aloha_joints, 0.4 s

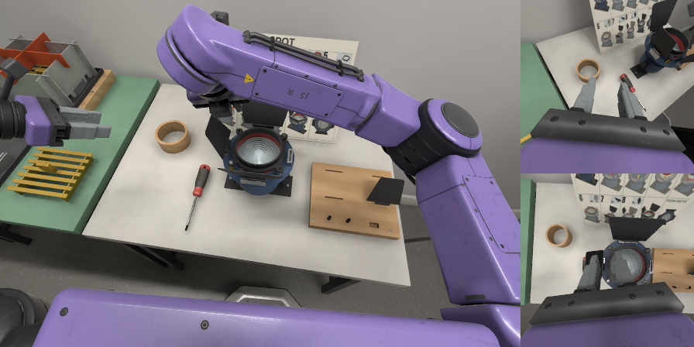R joints 90 1 108 91 10 133 23, 489 100 1056, 50 0 -86, 14 -99 8, 28. L joints 79 109 103 120 111 58 -61, 453 382 1012, 55 -53 -64, -70 -72 0, 42. Torso joints 710. Base. Head 4 59. Camera 118 5 1410, 51 4 -86, 8 -100 0
[1.377, 1.905, 1.791, 2.096, 1.941, 1.018, -1.056, 0.44, 1.571, 0.009, 1.878, 1.596, 0.168, 2.329, 0.400, 0.30, 0.710, 0.000, 0.000, 0.000, 0.078, 1.029]

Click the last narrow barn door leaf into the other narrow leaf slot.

[1.376, 1.905, 1.792, 2.097, 1.939, 1.018, -1.054, 0.44, 1.266, 0.461, 2.131, 1.998, 0.363, 2.112, 0.137, 0.26, 0.710, 0.000, 0.000, 0.000, 0.079, 1.028]
